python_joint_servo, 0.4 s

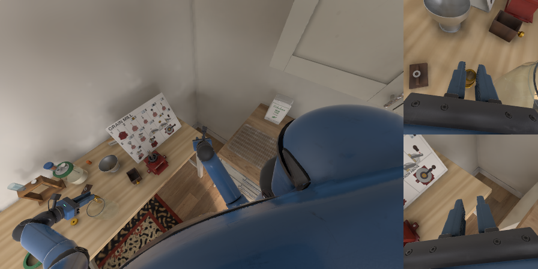R joints -4 -13 123 -21 -63 -155, 514 -271 204, 72 -26 -64, -33 -94 0, 23. L joints 42 25 54 50 -89 76, 552 387 92, 43 -63 -65, -83 -56 0, 21. Torso joints 815. Base. Camera 111 -62 894, 51 -28 -82, -49 -87 -1
right.servo_j([-0.076, -0.235, 2.151, -0.367, -1.106, -2.710])
right.gripper.move(0.023)
left.servo_j([0.731, 0.440, 0.935, 0.876, -1.551, 1.333])
left.gripper.move(0.021)
torso.move(0.815)
base.move(0.000, 0.000, 0.000)

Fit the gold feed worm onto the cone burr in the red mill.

right.servo_j([-0.074, -0.235, 2.150, -0.366, -1.105, -2.711])
left.servo_j([0.660, 0.330, 1.319, 0.885, -1.590, 1.648])
left.gripper.move(0.000)
